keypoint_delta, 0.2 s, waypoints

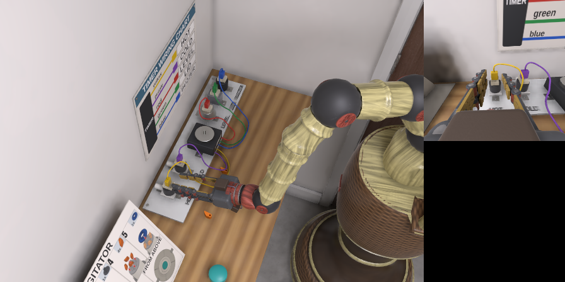R -91 1278 728, -90 26 35, 36 0 93, 38. Camera 1385, 0 82 57, 100 0 0

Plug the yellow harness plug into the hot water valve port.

R535471485501505501501505501
